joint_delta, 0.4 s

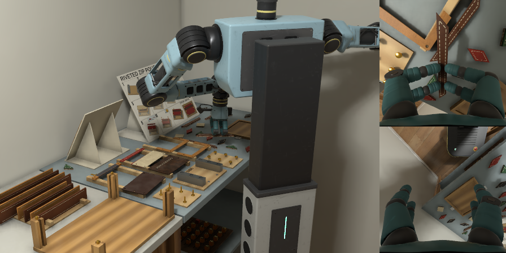R joints 29 86 -41 142 78 -86 -34, 305 -276 195, 0 0 -100, 0 100 0, 112, tips 19 -66 131, 19 66 131, -19 66 131, -19 -66 131. L joints 42 26 -81 109 -135 93 67, 326 45 43, 0 4 -100, 98 -22 -1, 5, tips 19 10 109, 19 -11 109, -19 -11 109, -19 11 109. Torso joints 841. Base. Camera -1285 683 739, 89 -29 -35, -31 -95 0

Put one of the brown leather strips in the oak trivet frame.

R500502500501501502500500t500500500i500500500m500500500r500500500 L581262457203551425190495t500495497i500508495m500508495r500493496 B500500500
